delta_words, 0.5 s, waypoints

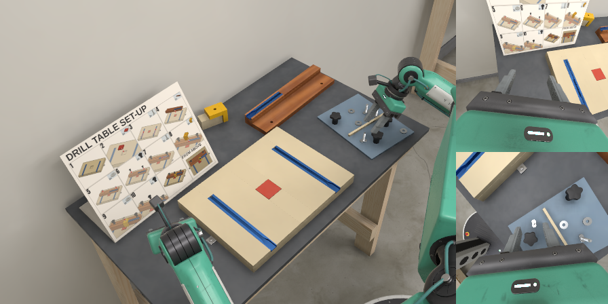R 385 1110 1163, -44 89 -10, -21 1 98, 46. L -219 994 707, -30 67 68, 92 2 38, 70. Base. Camera 2013, -5 72 69, 100 7 0

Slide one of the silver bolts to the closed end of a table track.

R left 22 down 47 near 3 ccw 1 close 25 L right 0 B500500500
